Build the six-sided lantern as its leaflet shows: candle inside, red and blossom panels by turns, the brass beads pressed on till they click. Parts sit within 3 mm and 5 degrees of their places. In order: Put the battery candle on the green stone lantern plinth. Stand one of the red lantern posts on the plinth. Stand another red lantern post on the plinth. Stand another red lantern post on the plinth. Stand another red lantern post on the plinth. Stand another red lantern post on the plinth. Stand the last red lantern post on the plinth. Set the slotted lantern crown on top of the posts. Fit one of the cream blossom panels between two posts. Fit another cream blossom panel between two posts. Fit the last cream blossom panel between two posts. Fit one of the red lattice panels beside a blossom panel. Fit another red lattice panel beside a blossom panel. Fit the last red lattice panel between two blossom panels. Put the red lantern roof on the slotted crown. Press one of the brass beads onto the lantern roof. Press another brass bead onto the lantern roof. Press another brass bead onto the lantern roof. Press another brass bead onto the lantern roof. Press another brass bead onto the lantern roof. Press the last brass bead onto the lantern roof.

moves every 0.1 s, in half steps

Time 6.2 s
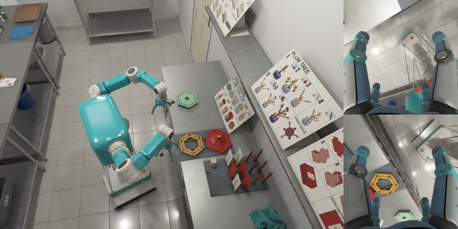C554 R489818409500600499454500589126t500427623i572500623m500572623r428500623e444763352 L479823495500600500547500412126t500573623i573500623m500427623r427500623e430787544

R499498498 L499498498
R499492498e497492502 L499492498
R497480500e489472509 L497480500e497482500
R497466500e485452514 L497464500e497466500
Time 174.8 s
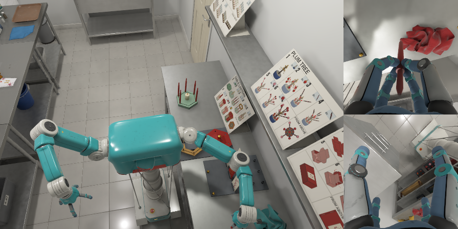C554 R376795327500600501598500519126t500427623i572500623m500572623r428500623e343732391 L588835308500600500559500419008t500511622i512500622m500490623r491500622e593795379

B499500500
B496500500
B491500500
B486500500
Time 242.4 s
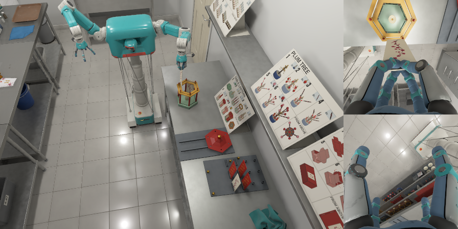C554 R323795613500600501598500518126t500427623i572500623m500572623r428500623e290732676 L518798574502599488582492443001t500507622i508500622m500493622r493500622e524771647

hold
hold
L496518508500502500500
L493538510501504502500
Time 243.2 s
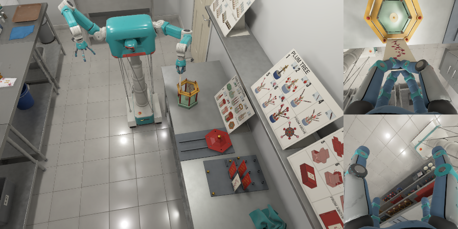C554 R323795613500600501598500518126t500427623i572500623m500572623r428500623e290732676 L517810576500599489581493441001t500507622i508500622m500493622r493500622e529777650

L500510500
hold
hold
L500496503
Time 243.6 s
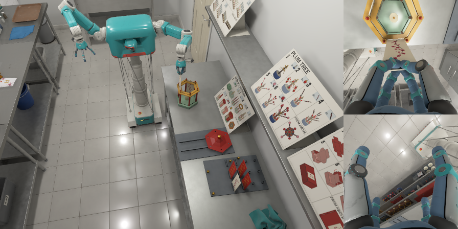C554 R323795613500600501598500518126t500427623i572500623m500572623r428500623e290732676 L517811576500599489581493441001t500507622i508500622m500493622r493500622e529778650

L500498503
L500502503
L498506501
L498506501
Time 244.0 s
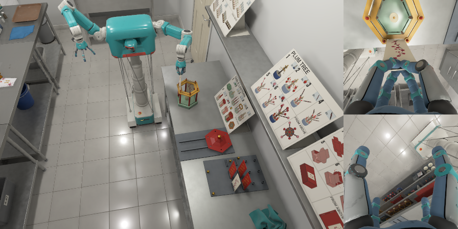C554 R323795613500600501598500518126t500427623i572500623m500572623r428500623e290732676 L517813576500599489581493441001t500507622i508500622m500493622r493500622e529779650

L500508503
L500508503
L500506503
L501502502
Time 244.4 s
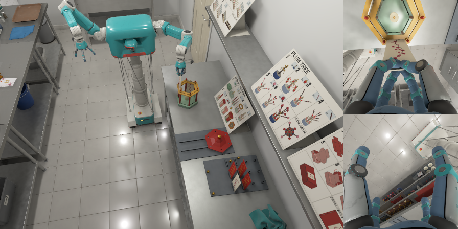C554 R323795613500600501598500518126t500427623i572500623m500572623r428500623e290732676 L516815576500599489581493441001t500507622i508500622m500493622r493500622e530780650

L501500502
hold
hold
hold
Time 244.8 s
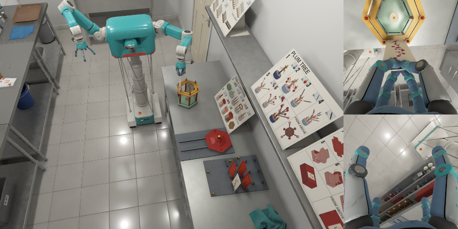C554 R323795613500600501598500518126t500427623i572500623m500572623r428500623e290732676 L517815576500599489581493441001t500507622i508500622m500493622r493500622e530780650

hold
L498496501
L497494502
hold
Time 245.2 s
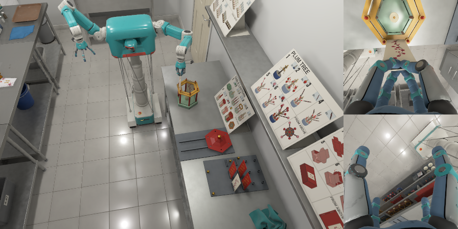C554 R323795613500600501598500518126t500427623i572500623m500572623r428500623e290732676 L516815576500599489581493441001t500507622i508500622m500493622r493500622e530780650

L500496503t501481487i470500473m501531472r529500476
Lm501531472
Lm501531472
Lm501531472
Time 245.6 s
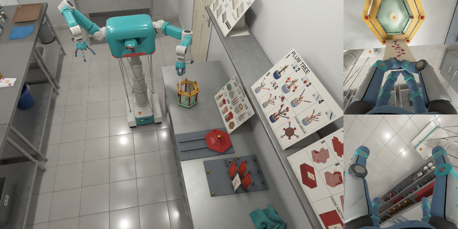C554 R323795613500600501598500518126t500427623i572500623m500572623r428500623e290732676 L516815576500599489581493441001t500507622i508500622m500493622r493500622e530780650

L500510500m501531472
L500534500m501531472
L501552502m501531472
L501560502m501531472
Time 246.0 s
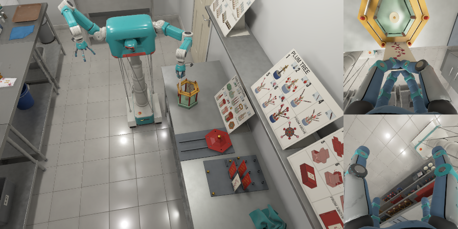C554 R323795613500600501598500518126t500427623i572500623m500572623r428500623e290732676 L516824576500599489581493441001t500507622i508500622m500493622r493500622e531783651

L500562500m501531472
L498562501m501531472
L500562503m501531472
L501560502m501531472
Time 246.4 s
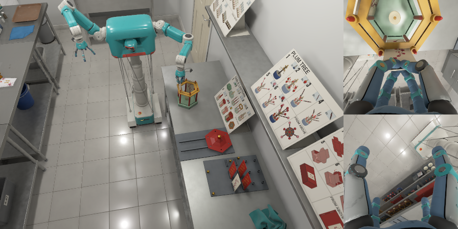C554 R323795613500600501598500518126t500427623i572500623m500572623r428500623e290732676 L517838576501599489581493441001t500507622i508500622m500493622r493500622e532790652

L500554500t501481487m501531472
L498544501t501481487m501531472
L500528503t501481487m501531472
Lt501481487m501531472
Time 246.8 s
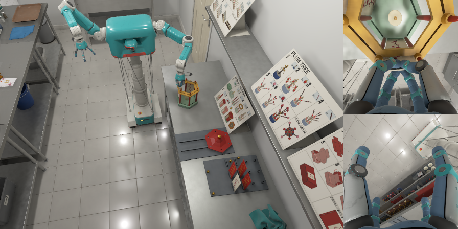C554 R323795613500600501598500518126t500427623i572500623m500572623r428500623e290732676 L517847576500599489581493441001t500507622i508500622m500493622r493500622e532795652

Lt501481487m501531471
Lt501481487m502531471
Lt501481487m502531471
L500500500t501481487m502531472
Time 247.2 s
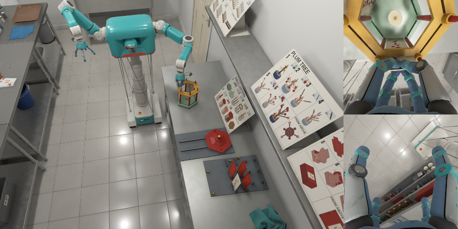C554 R323795613500600501598500518126t500427623i572500623m500572623r428500623e290732676 L517847576500599489581493441001t500507622i508500622m500493622r493500622e533795652

L500504500t501481487m502531472
L500508500t501481487m502531471
L501508502t501481487m502531471
L500506503t501481487m502531471
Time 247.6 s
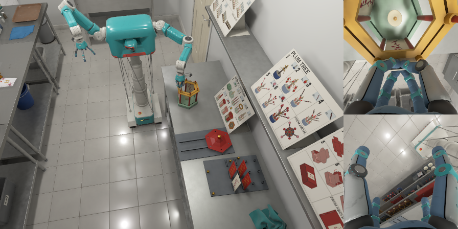C554 R323795613500600501598500518126t500427623i572500623m500572623r428500623e290732676 L517849575500599489581493441001t500507622i508500622m500493622r493500622e532796652

L500506503t501481487m502531471
L498508501t501481487m502531471
L500508500t501481487m502531471
L500508500t501481487m502531471
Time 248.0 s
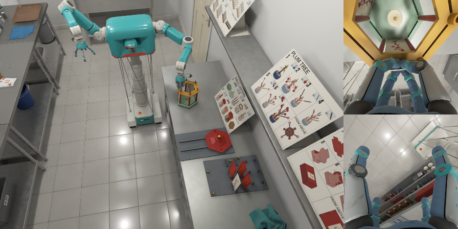C554 R323795613500600501598500518126t500427623i572500623m500572623r428500623e290732676 L517851575500599489581493441001t500507622i508500622m500493622r493500622e532797652

L500508503t501481487m502531471
L500504503t501481487m502531471
Lt501481487m502531471
Lt501481487m502531471
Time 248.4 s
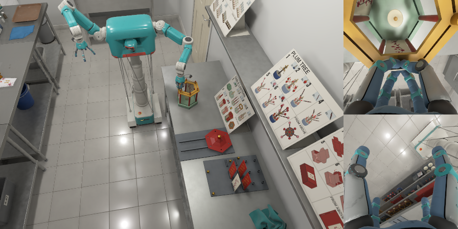C554 R323795613500600501598500518126t500427623i572500623m500572623r428500623e290732676 L517853576500599489581493441001t500507622i508500622m500493622r493500622e532798652

L498498501t501481487m502531471
Lt501481487m502531471
Lt501481487m502531471
L501496502t501486491i475500481m502525480r523500483
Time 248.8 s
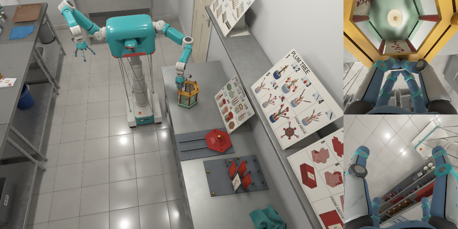C554 R323795613500600501598500518126t500427623i572500623m500572623r428500623e290732676 L517853575500599489581493441001t500507622i508500622m500493622r493500622e532798652

Lt500495497i491500494m501510494r509500495
Lt500501500i501500500m500499500r499500500
Lt500502500i502500500m500498500r498500500
Lt500503500i503500500m500497500r497500500
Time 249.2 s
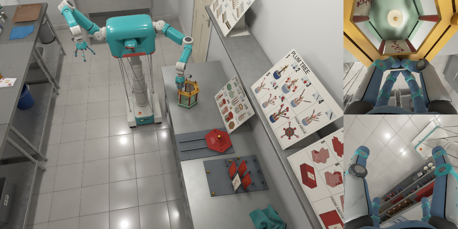C554 R323795613500600501598500518126t500427623i572500623m500572623r428500623e290732676 L517853575500599489581493441006t500510623i510500623m500490623r490500623e532798652

Lt500504500i504500500m500496500r496500500
Lt500510500i510500500m500490500r489500500
L500496503t500510500i510500500m500489500
L500490503t500506500i507500500m500493500r493500500
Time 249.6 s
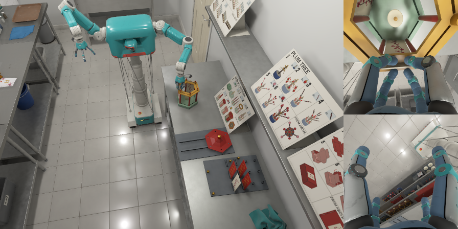C554 R323795613500600501598500518126t500427623i572500623m500572623r428500623e290732676 L517852576501599489581493441024t500519623i518500622m500482623r482500623e532798652

L500468503
L504444505i501500500
L523436517i500500501
L545442536
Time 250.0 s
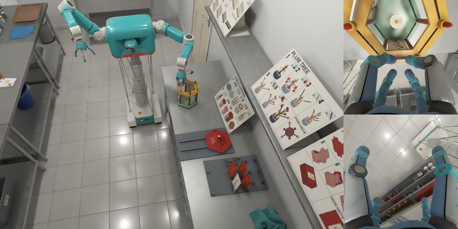C554 R322795613500600501598500518126t500427623i572500623m500572623r428500623e290732676 L520841578501599489581493441026t500520623i520500623m500480623r480500623e534793654

L565460551
L573480560
L576494563499500498500
L576500563
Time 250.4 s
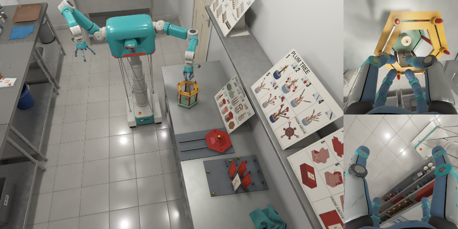C554 R323795613500600501598500518126t500427623i572500623m500572623r428500623e290732676 L536838591501599488580492441026t500520623i520500623m500480623r480500623e543789667

L577502564
L574502564
L576502563
R500498500 L576502563
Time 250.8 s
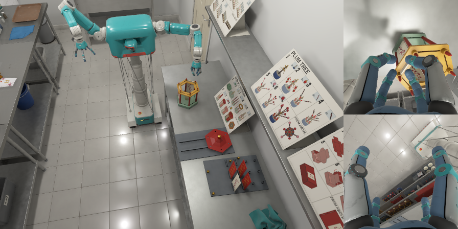C554 R323795613500600501598500518126t500427623i572500623m500572623r428500623e290732676 L553839605501599488580492441026t500520623i520500623m500480623r480500623e549787682

L571502559
L564502554499500498500
L551502544
L537500532
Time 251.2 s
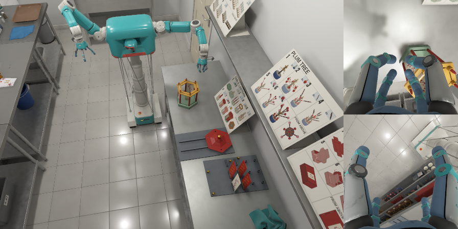C554 R323795613500600501598500518126t500427623i572500623m500572623r428500623e291732676 L566840616502599487580491441026t500520623i520500623m500480623r480500623e551784693

L521498517
hold
hold
hold
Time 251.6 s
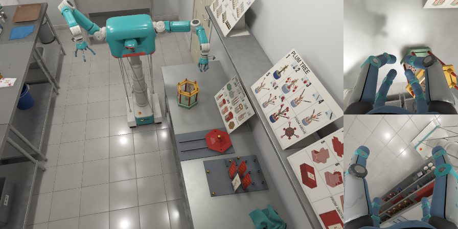C554 R323795613500600501598500518126t500427623i572500623m500572623r428500623e291732676 L568840617502599488580491441026t500520623i520500623m500480623r480500623e551783694

L498498501
hold
L498500501
hold
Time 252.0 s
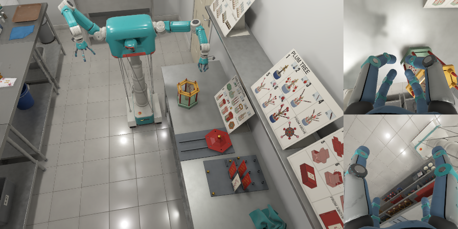C554 R323795613500600501598500518126t500427623i572500623m500572623r428500623e291732676 L567840617502599488580491441026t500520623i520500623m500480623r480500623e551784694

hold
hold
R500498503 L499498498 B501500501
B504500501
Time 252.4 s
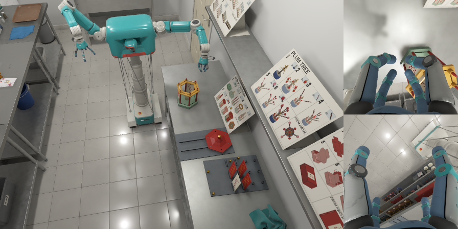C554 R323795613500600501598500518126t500427623i572500623m500572623r428500623e291732676 L567840617502599488580491441026t500520623i520500623m500480623r480500623e551784694

B509500501
B515500500
B520500500
B524500500
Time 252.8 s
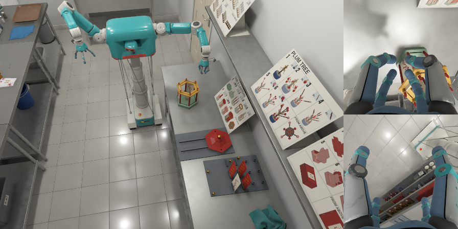C554 R324795605500600501598500518126t500427623i572500623m500572623r428500623e292732670 L569840609502599488580491441026t500520623i520500623m500480623r480500623e552784688

B528500500
B533500500
L500498500 B538500499
B543500499
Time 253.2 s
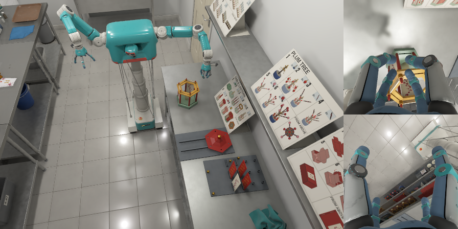C554 R327795591500600500598500518126t500427623i572500623m500572623r428500623e294732656 L571840595502599487580491441026t500520623i520500623m500480623r480500623e555784674

B547500499
B550500498
B553500498
B556500498
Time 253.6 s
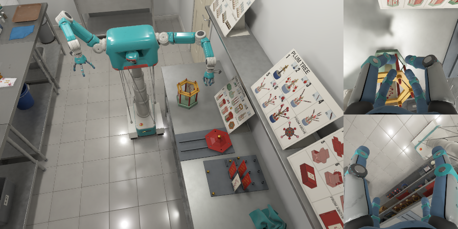C554 R331795568500600501598500518126t500427623i572500623m500572623r428500623e298732634 L576840572502599488580491441026t500520623i520500623m500480623r480500623e559784652

B560500498
B564499497
B565499497
B567499498
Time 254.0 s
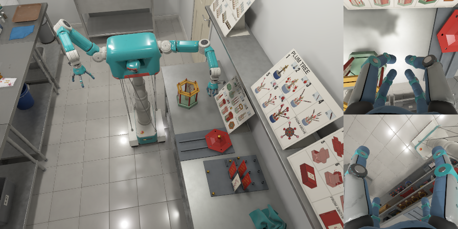C554 R336795540500600501598500517126t500427623i572500623m500572623r428500623e303732607 L580840542502599488580491441026t500520623i520500623m500480623r480500623e564784624

B569499499
B570499500
B572499500
B573499500
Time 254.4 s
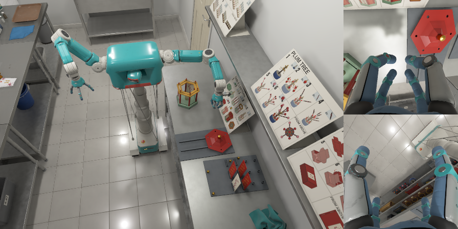C554 R340795513500600501599500517126t500427623i572500623m500572623r428500623e309732577 L585840515502599488580491440026t500520623i520500623m500480623r480500623e570784592

B574499501
B574499501
B574499501
B572500501
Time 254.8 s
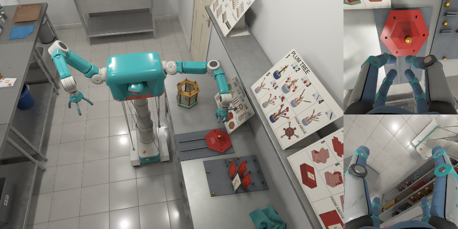C554 R346795477500600501599500517126t500427623i572500623m500572623r428500623e314732545 L591840478502599488580491440026t500520623i520500623m500480623r480500623e575784559

B571500502
B571500501
B568500501
B567500501
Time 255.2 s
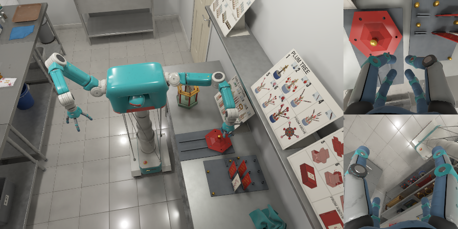C554 R351795447500600501599500516126t500427623i572500623m500572623r428500623e319732514 L596840447502599488580491440026t500520623i520500623m500480623r480500623e580784528

B564500500
B563500500
B559500500
B557500500
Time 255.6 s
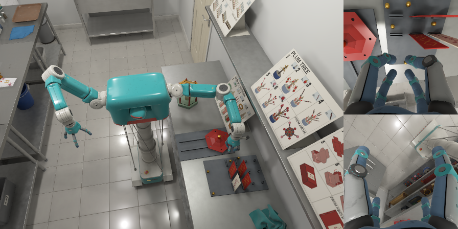C554 R356795420500600501599500517126t500427623i572500623m500572623r428500623e324732487 L600840420502599488580491440026t500520623i520500623m500480623r480500623e585784501

B553500499
B549500499
B546500499
B541500499
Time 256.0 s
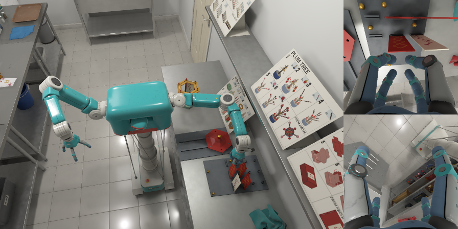C554 R359795401500600501599500517126t500427623i572500623m500572623r428500623e328732465 L603840401502599488580491440026t500520623i520500623m500480623r480500623e589784479

B537500499
B533500498
B528500498
B523500499
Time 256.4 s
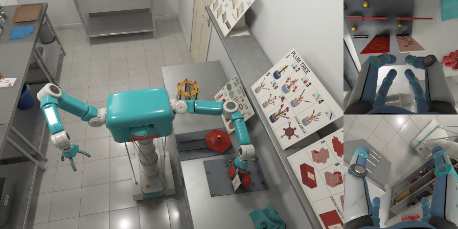C554 R361795386500600501599500516126t500427623i572500623m500572623r428500623e330732451 L606840386501599488579491440026t500520623i520500623m500480623r480500623e591784464

B518499500
B514499500
B509499500
hold
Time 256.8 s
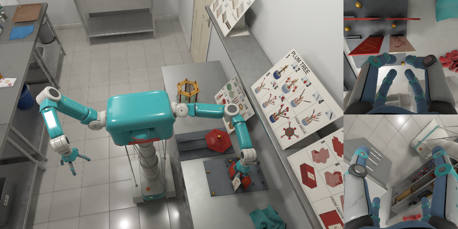C554 R362795380500600501599500516126t500427623i572500623m500572623r428500623e331732445 L607840380501599488579491440026t500520623i520500623m500480623r480500623e592784457

hold
hold
L502516496 B500500500
L506536488
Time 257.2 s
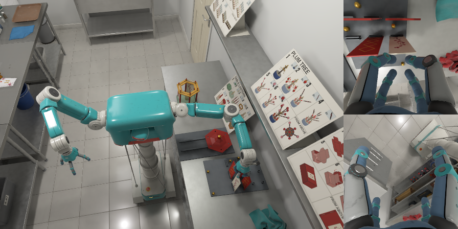C554 R362795380500600501599500516126t500427623i572500623m500572623r428500623e331732444 L607843379502599488579491440026t500520623i520500623m500480623r480500623e592784457

L506548488
L504548492
L503538498
L500530500
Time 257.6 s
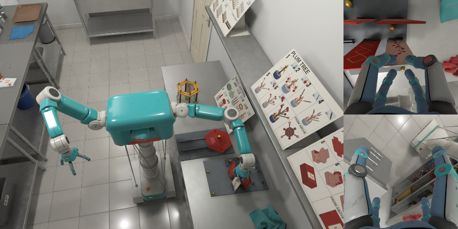C554 R362795380500600501599500516126t500427623i572500623m500572623r428500623e331732444 L608853378501599488579491440026t500520623i520500623m500480623r480500623e592789454

L500516500
hold
hold
hold
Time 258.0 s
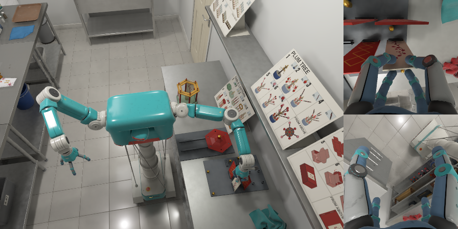C554 R362795380500600501599500516126t500427623i572500623m500572623r428500623e331732444 L608854377502599488579491440026t500520623i520500623m500480623r480500623e592790454

hold
hold
L500496500
hold
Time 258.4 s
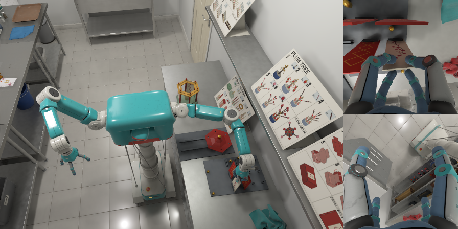C554 R362795380500600501599500516126t500427623i572500623m500572623r428500623e331732444 L608854377502599488579491440026t500520623i520500623m500480623r480500623e592790454

hold
hold
Lt500496500i495500500m500504500r505500500
hold
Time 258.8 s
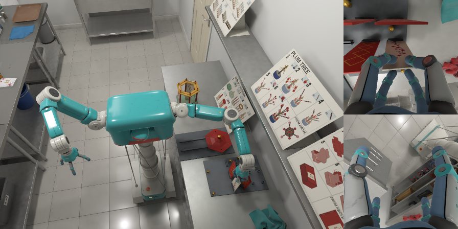C554 R362795380500600501599500516126t500427623i572500623m500572623r428500623e331732444 L608854377502599488579491440023t500518623i518500623m500482623r482500623e592790454

Li494500499m500504500
Lt500496500i494500499m500505500r505500500
Lt500496500i495500500m500505500r505500500
Li496500500m500505500r505500500
